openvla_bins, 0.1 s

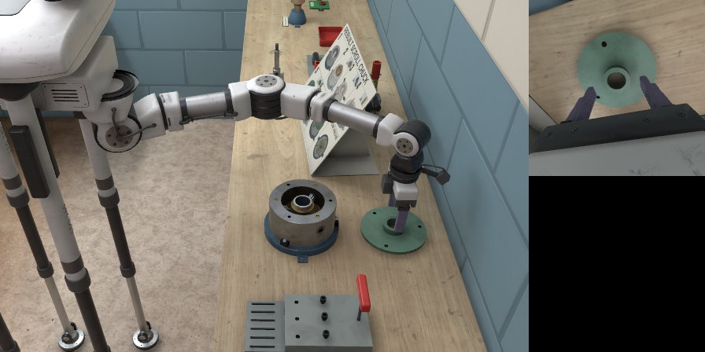R 316 92 1312, 0 77 63, -2 63 -77, 78. Base. Camera 957, 0 -78 -63

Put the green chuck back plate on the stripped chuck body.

128 128 128 128 128 128 181 128 128 128
